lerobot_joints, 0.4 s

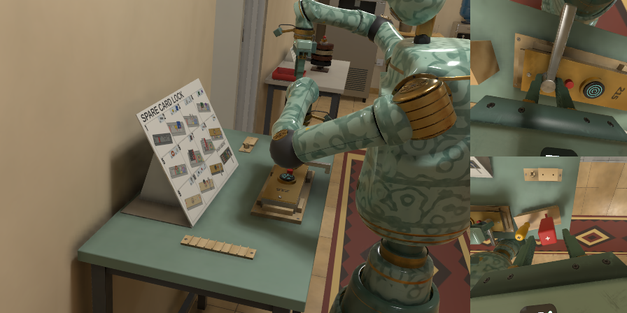R joints 141 74 -118 115 148 -121 67, 393 -378 268, 0 0 -100, 25 -97 0, 54. L joints 66 -8 -77 93 109 -136 -36, 344 -110 68, 0 0 -100, -2 100 0, 27. Torso joints 324. Base. Camera 208 1251 613, 21 -90 -37, -96 -26 8
{"right_j1.pos": 141.1, "right_j2.pos": 74.5, "right_j3.pos": -118.2, "right_j4.pos": 115.5, "right_j5.pos": 147.5, "right_j6.pos": -121.3, "right_j7.pos": 66.7, "right_grip.pos": 49, "left_j1.pos": 65.6, "left_j2.pos": -7.8, "left_j3.pos": -76.8, "left_j4.pos": 93.0, "left_j5.pos": 109.0, "left_j6.pos": -136.0, "left_j7.pos": -36.0, "left_grip.pos": 25, "t1.pos": 324.0, "forward.pos": 0.0, "left.pos": 0.0, "turn_left.pos": 0.0}

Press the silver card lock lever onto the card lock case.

{"right_j1.pos": 141.1, "right_j2.pos": 74.5, "right_j3.pos": -118.2, "right_j4.pos": 115.4, "right_j5.pos": 147.5, "right_j6.pos": -121.2, "right_j7.pos": 66.6, "right_grip.pos": 49, "left_j1.pos": 65.4, "left_j2.pos": -7.7, "left_j3.pos": -76.9, "left_j4.pos": 93.2, "left_j5.pos": 108.4, "left_j6.pos": -136.0, "left_j7.pos": -36.0, "left_grip.pos": 38, "t1.pos": 324.0, "forward.pos": 0.1, "left.pos": -0.1, "turn_left.pos": 0.0}
